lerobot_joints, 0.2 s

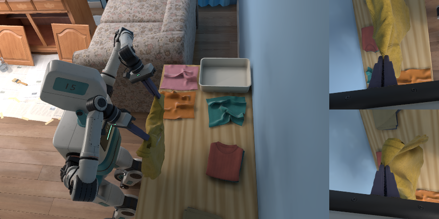R joints 141 30 -76 107 -70 106 -166, 369 -97 466, 58 0 -82, -76 37 -53, 3. L joints 148 57 -94 120 -60 88 -25, 367 173 405, 46 -23 -86, -88 -1 -47, 3. Torso joints 305. Base. Camera 656 -701 1493, -18 58 -79, 98 14 -11
{"right_j1.pos": 140.8, "right_j2.pos": 29.6, "right_j3.pos": -76.0, "right_j4.pos": 106.6, "right_j5.pos": -70.0, "right_j6.pos": 106.3, "right_j7.pos": -166.5, "right_grip.pos": 2, "left_j1.pos": 147.8, "left_j2.pos": 57.1, "left_j3.pos": -94.1, "left_j4.pos": 119.7, "left_j5.pos": -59.7, "left_j6.pos": 87.7, "left_j7.pos": -25.1, "left_grip.pos": 2, "t1.pos": 305.3, "forward.pos": 0.0, "left.pos": 0.0, "turn_left.pos": 0.0}

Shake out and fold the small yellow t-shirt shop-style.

{"right_j1.pos": 140.7, "right_j2.pos": 29.5, "right_j3.pos": -76.0, "right_j4.pos": 107.4, "right_j5.pos": -70.0, "right_j6.pos": 106.0, "right_j7.pos": -165.6, "right_grip.pos": 0, "left_j1.pos": 153.0, "left_j2.pos": 52.1, "left_j3.pos": -95.0, "left_j4.pos": 117.1, "left_j5.pos": -61.0, "left_j6.pos": 92.6, "left_j7.pos": -23.2, "left_grip.pos": 0, "t1.pos": 306.2, "forward.pos": -0.1, "left.pos": 0.0, "turn_left.pos": 0.0}
